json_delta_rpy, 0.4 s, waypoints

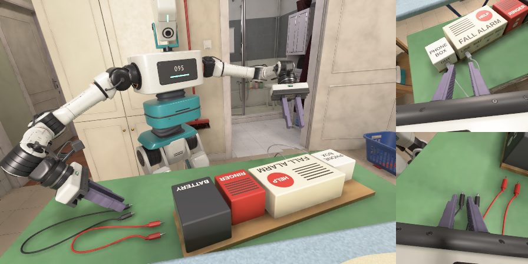R 387 -411 27, 10 60 -79, 99 -17 0, 23. L 590 192 154, 50 -49 -72, -71 -71 0, 32. Base. Camera 909 -471 410, -76 54 -36, 61 79 -9

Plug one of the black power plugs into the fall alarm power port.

{"right": {"position": {"x": 0.4, "y": 4.4, "z": -11.2}, "rotation": {"roll": 0.1, "pitch": -0.1, "yaw": -0.1}}, "left": {"position": {"x": 0.0, "y": 0.0, "z": 0.1}}}
